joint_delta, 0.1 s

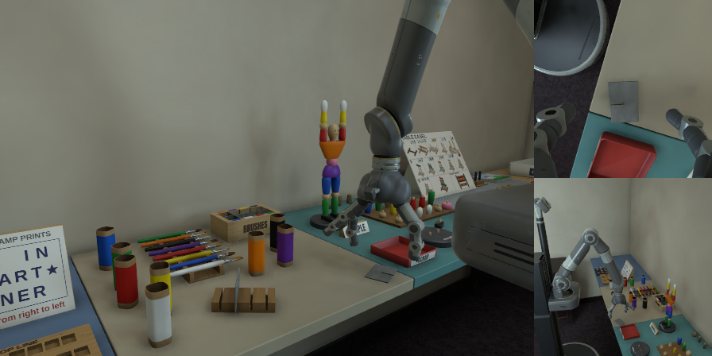R joints 0 29 -4 129 -2 26 -37, 459 -25 81, -1 -1 -100, 91 41 -2, 119, tips 0 -75 176, 30 125 157, 0 68 178, -30 124 157. Torso joints 746. Base. Camera -154 592 403, 87 -45 -20, -46 -89 0

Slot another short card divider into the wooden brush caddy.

R519552519492502441474482t500507500i500499501m500487500r500500500 B500500500
